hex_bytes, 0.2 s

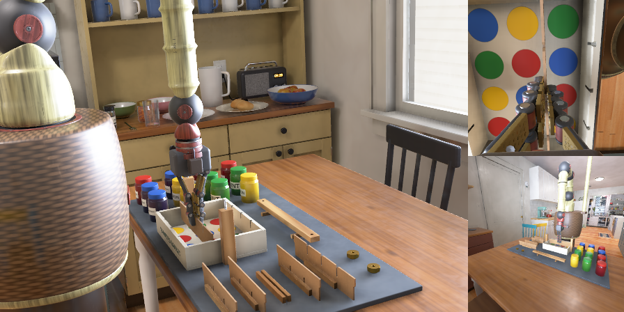R -133 523 1347, -1 100 0, -92 0 -38, 2. Camera 608, -2 26 96, 100 7 0

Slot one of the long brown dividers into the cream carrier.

7FC80B83F800800800FFF
